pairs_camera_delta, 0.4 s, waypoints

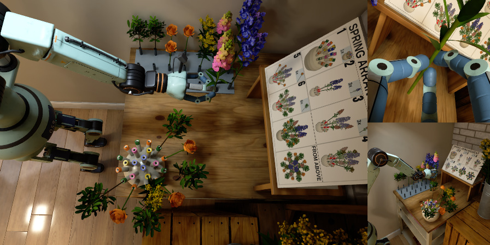R 91 -106 749, 98 9 20, 0 92 -38, 9, tips 0 -8 144, 12 7 147, -13 9 148. Base. Camera 955, 4 -32 -95

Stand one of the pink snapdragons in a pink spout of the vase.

position x=-32 y=+59 z=-72 rotation rx=-2.4 ry=-0.5 rz=+9.2 grip=-9 thumb thumb_x=+0 thumb_y=+9 thumb_z=-6 index index_x=-3 index_y=-7 index_z=-3 middle middle_x=+1 middle_y=-7 middle_z=-2 | base forward=+0 left=+0 turn_left=+0.0
